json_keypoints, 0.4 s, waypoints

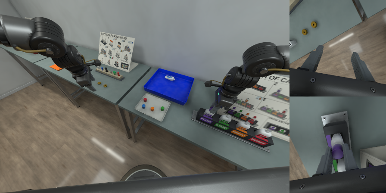R 404 -394 115, 0 0 -100, 86 -50 0, 23. L 576 261 183, 35 0 -94, -92 -20 -34, 62. Base. Camera 129 -6 546, 67 -5 -74, -7 -100 0
{"right": {"points": [404.2, -393.9, 234.9, 385.6, -383.1, 114.9, 422.5, -404.7, 114.9]}, "left": {"points": [534.4, 260.4, 295.4, 538.2, 252.3, 168.9, 613.4, 269.1, 196.6]}, "base": [0.0, 0.0, 0.000]}

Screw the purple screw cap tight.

{"right": {"points": [404.6, -394.5, 234.9, 396.6, -388.2, 114.9, 412.3, -400.6, 114.9]}, "left": {"points": [535.2, 261.1, 295.6, 538.1, 252.7, 169.2, 613.6, 268.8, 196.3]}}
